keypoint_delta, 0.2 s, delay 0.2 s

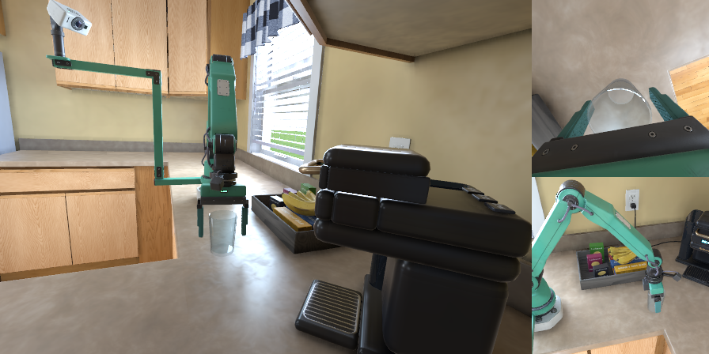R -95 274 612, 3 99 -12, -98 0 -21, 97. Camera 330, 1 20 98, 100 -6 0

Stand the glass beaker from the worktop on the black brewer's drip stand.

R490517546520464403520464403
